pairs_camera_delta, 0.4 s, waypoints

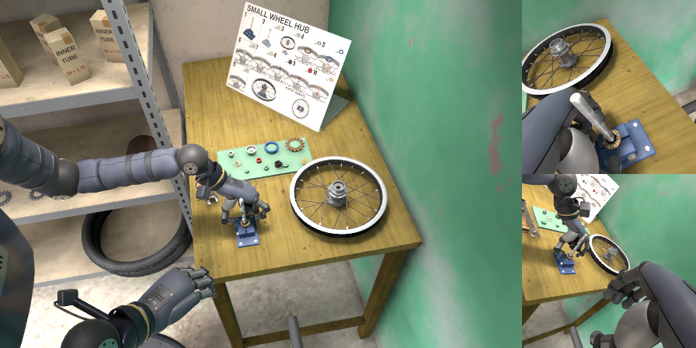R -134 225 727, 22 45 87, 55 -79 27, 45, tips 15 17 124, 21 77 125, 4 77 125, -12 77 122, -27 80 109. L -38 124 1015, 6 84 55, -99 13 -8, 29, tips 16 -16 107, 16 -77 108, 6 -44 69, -10 -41 61, -21 -39 56. Base. Camera 897, -6 -63 -77

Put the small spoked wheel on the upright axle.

R: position x=+0 y=-1 z=+0 rotation rx=+0.6 ry=-0.4 rz=-0.2 grip=+1 thumb thumb_x=+0 thumb_y=-1 thumb_z=+0 index index_x=+0 index_y=+0 index_z=+0 middle middle_x=+0 middle_y=+0 middle_z=+0 ring ring_x=+0 ring_y=+0 ring_z=+0 | L: position x=+0 y=-5 z=+0 grip=+1 thumb thumb_x=+0 thumb_y=+0 thumb_z=+0 index index_x=+0 index_y=+0 index_z=+0 middle middle_x=+0 middle_y=+0 middle_z=+4 ring ring_x=+0 ring_y=+2 ring_z=+4 little little_x=+0 little_y=+0 little_z=+2 | base forward=+0 left=+0 turn_left=+0.0
